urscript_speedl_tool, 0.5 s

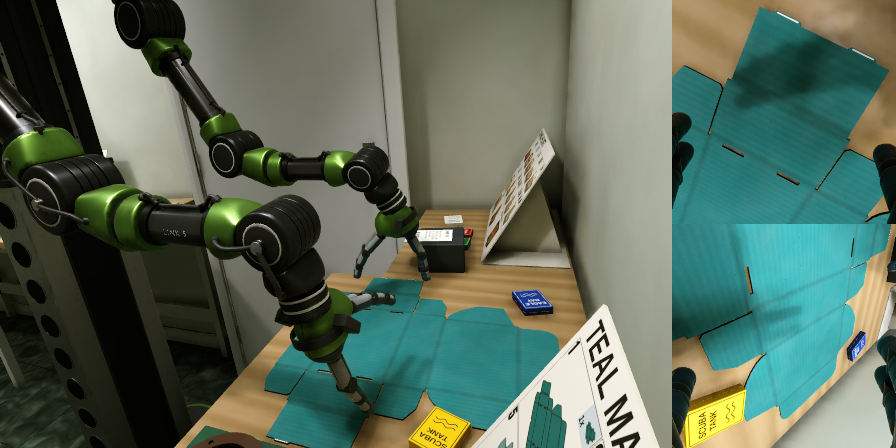R 8 351 487, 50 73 47, 30 -66 69, 126, tips 0 -75 146, 12 74 147, -12 74 147. L 72 386 797, -18 98 1, 98 18 -6, 126, tips 0 75 145, 12 -74 146, -12 -74 146. Base. Camera 1247, -4 31 95, 99 13 0

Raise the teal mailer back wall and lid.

speedl(in_tool([0.011, -0.029, 0.032, 0.00, 0.00, 0.00]), a=5) # right
rq_move(0) # right
set_thumb([0.000, 0.000, 0.000]) # right
set_index([0.000, 0.000, 0.000]) # right
set_middle([0.000, 0.000, 0.000]) # right
speedl(in_tool([0.001, 0.006, 0.044, 0.00, 0.00, 0.00]), a=5) # left
rq_move(0) # left
set_thumb([0.000, 0.000, 0.000]) # left
set_index([0.000, 0.000, 0.000]) # left
set_middle([0.000, 0.000, 0.000]) # left
set_base([0.000, 0.000, 0.000])
